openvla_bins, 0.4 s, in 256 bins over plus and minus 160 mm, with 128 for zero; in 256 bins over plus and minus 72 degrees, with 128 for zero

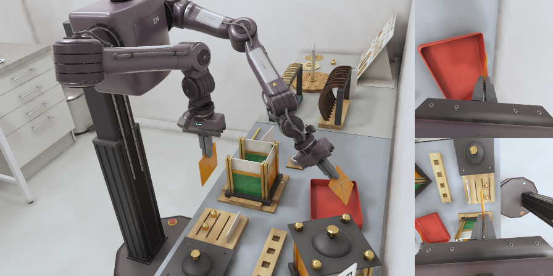R 0 40 1074, 11 84 53, -90 -14 40, 2. L 395 119 1186, 66 75 8, 57 -43 -70, 2. Base. Camera 882, -11 -84 -53

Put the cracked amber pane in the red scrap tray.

128 128 128 128 128 128 0 130 153 145 128 127 128 0 128 128 128
